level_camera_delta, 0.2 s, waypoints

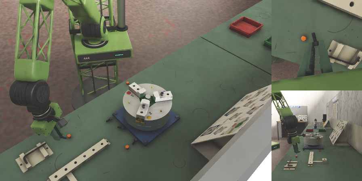R -270 787 506, 18 98 -4, -23 1 -97, 12. Base. Camera 838, 2 72 70, 100 -2 0

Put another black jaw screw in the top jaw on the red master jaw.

R530460520506538485488 B500500500
